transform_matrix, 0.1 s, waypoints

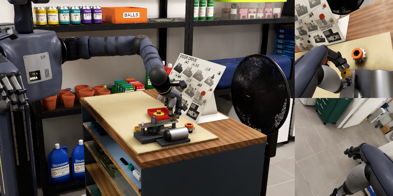R 454 -354 306, 0 0 -100, 100 0 0, 96, tips 15 -12 123, 21 106 124, 4 106 125, -13 107 122, -28 104 102. L 587 306 94, 1 1 -100, 1 -100 -1, 19, tips 15 -29 124, 23 -63 125, 6 -63 125, -10 -41 63, -21 -39 57. Base. Camera 1283 -882 590, -55 78 -29, 82 58 0
right matrix: 0.000 1.000 0.000 0.454 1.000 0.000 0.000 -0.354 0.000 0.000 -1.000 0.306; gripper: 0.096; thumb: 0.015 -0.012 0.123; index: 0.021 0.106 0.124; middle: 0.004 0.106 0.125; ring: -0.013 0.107 0.122; little: -0.028 0.104 0.102
left matrix: 1.000 0.007 0.008 0.587 0.007 -1.000 0.006 0.306 0.008 -0.006 -1.000 0.094; gripper: 0.019; thumb: 0.015 -0.029 0.124; index: 0.023 -0.063 0.125; middle: 0.006 -0.063 0.125; ring: -0.010 -0.041 0.063; little: -0.021 -0.039 0.057
base: 0.000 0.000 0.000

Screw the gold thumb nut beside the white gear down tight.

right matrix: 0.000 1.000 0.000 0.454 1.000 0.000 0.000 -0.353 0.000 0.000 -1.000 0.307
left matrix: 0.933 -0.359 0.009 0.587 -0.359 -0.933 0.003 0.308 0.007 -0.006 -1.000 0.094; gripper: 0.004; thumb: 0.016 -0.039 0.122; index: 0.023 -0.058 0.123; middle: 0.006 -0.058 0.123; ring: -0.010 -0.041 0.059; little: -0.021 -0.040 0.055
base: 0.000 0.000 -0.001
